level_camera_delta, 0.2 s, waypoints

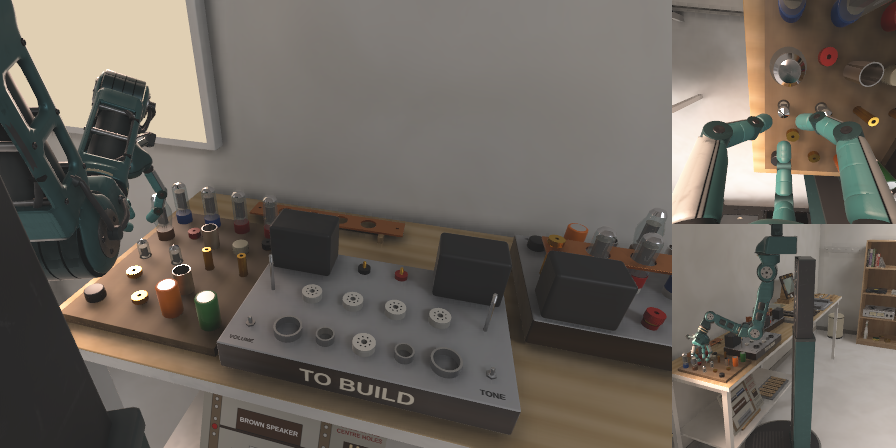R -365 390 647, 0 100 0, 76 0 -65, 33, tips 0 -25 153, 21 12 153, -21 12 153. Base. Camera 497, 1 52 85, 100 -2 0

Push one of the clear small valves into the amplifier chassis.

R500507500501501500501i500500500m500500500 B500500500
